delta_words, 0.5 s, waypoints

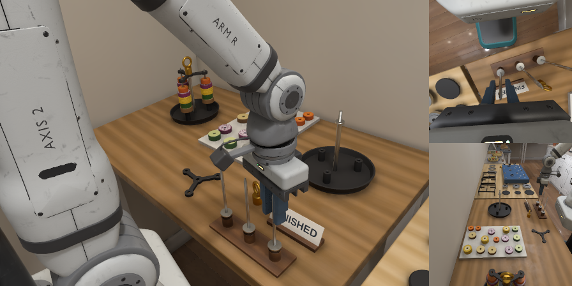R 59 406 418, -1 100 0, -48 0 87, 21. Base. Camera 1393, -6 52 85, 99 11 0

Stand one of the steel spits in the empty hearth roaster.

R down 2 tipaway 0 close 21 B501500500
